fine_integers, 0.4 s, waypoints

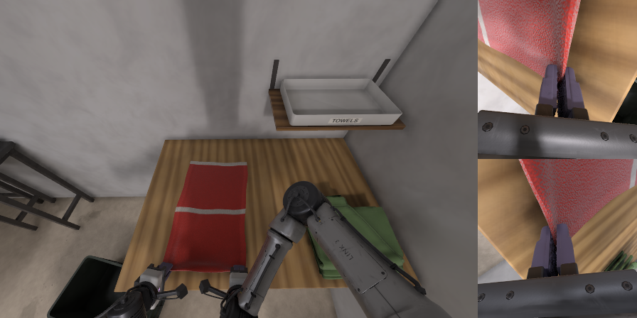R 282 -24 33, 62 -13 -77, 75 -17 64, 4. L 335 220 32, 60 -21 -77, -73 27 -63, 6. Base. Camera 233 -14 725, 59 -11 -80, -19 -98 0
28198,-2406,3256,19833,15984,5778,444,33496,22012,3225,-15111,21643,-7699,614,0,0,0

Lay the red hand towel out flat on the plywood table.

27260,-2078,2285,19841,15996,5771,250,32511,22322,2191,-15103,21633,-7711,737,-6,21,3
